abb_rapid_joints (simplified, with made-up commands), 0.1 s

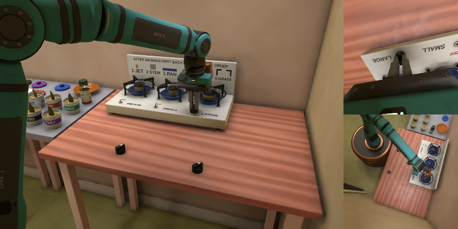R joints 6 13 97 0 70 -27, 766 -70 79, 0 0 -100, -36 93 0, 9. Camera 45 -569 522, 67 56 -48, 63 -77 -2
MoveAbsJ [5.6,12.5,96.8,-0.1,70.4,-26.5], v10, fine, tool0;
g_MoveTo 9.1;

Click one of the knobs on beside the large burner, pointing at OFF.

MoveAbsJ [5.6,13.1,98.1,-0.2,68.7,-26.5], v60, fine, tool0;
g_MoveTo 0.3;
